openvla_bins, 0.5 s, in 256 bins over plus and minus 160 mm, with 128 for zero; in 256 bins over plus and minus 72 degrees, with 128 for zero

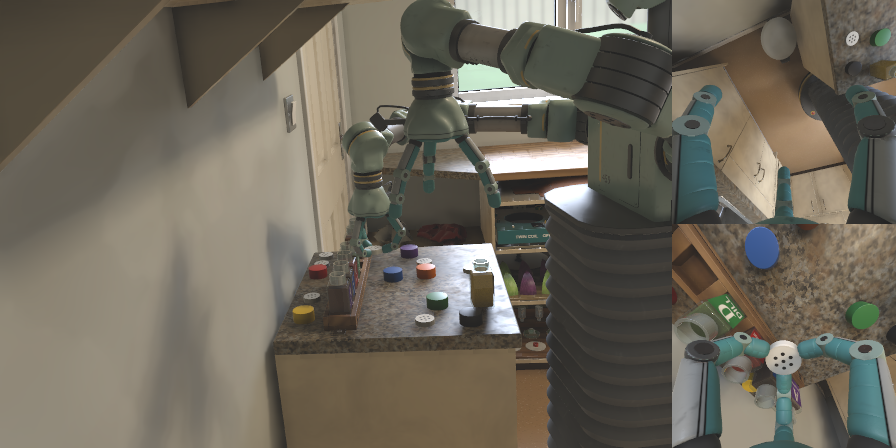R 82 64 1405, 9 96 28, 39 22 -89, 33, tips 0 -25 132, 21 12 131, -21 12 131. L 154 -40 974, 10 95 28, -5 -28 96, 142, tips 0 82 147, 71 -41 147, -71 -41 147. Base. Camera 568, -10 -95 -28

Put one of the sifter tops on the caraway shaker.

83 142 103 128 128 128 33 128 129 128 128 128 128 127 128 128 128 129 127 128 128 128 255 128 128 128 128 128 128 128 128 128 128 128 128
